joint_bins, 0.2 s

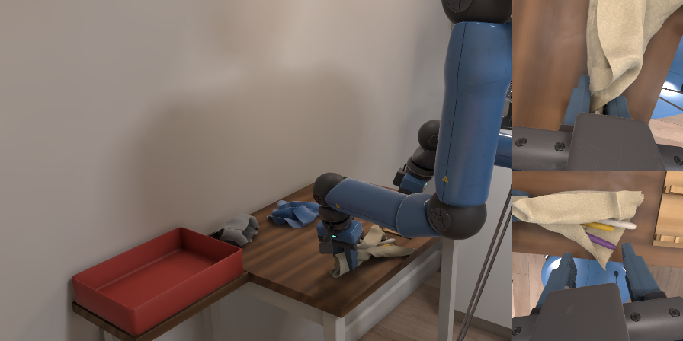R joints -33 -15 117 -5 -83 15, 367 -53 102, 32 10 -94, 31 -95 0, 56. L joints -9 -3 91 19 -83 -75, 420 89 21, 5 -34 -94, -99 -14 0, 21. Torso joints 738. Base. Camera -336 1121 702, 67 -66 -33, -71 -70 -5

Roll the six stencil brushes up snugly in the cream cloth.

137 148 120 137 94 114 163 128 128 128 128 128 128 53 128 128 128 128
